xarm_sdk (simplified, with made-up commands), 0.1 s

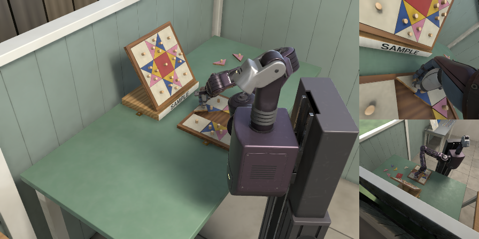R 180 -527 51, 6 -3 -100, 23 -97 5, 5, tips 13 31 105, 20 48 106, 5 48 106, -8 35 50, -18 34 45. Base. Camera 254 776 1011, 2 -78 -63, -100 -3 1
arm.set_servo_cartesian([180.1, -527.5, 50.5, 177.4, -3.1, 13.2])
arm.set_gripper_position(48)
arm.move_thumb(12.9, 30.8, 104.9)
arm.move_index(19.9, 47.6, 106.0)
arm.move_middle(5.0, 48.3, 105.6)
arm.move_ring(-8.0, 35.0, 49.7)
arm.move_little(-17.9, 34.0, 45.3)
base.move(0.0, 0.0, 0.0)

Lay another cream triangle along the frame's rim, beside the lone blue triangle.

arm.set_servo_cartesian([178.9, -527.1, 45.3, 174.8, -6.0, 13.7])
arm.set_gripper_position(0)
arm.move_thumb(13.6, 38.8, 102.8)
arm.move_index(19.0, 43.2, 104.6)
arm.move_middle(5.1, 45.1, 104.4)
arm.move_ring(-8.0, 35.1, 49.5)
arm.move_little(-17.7, 34.0, 45.3)
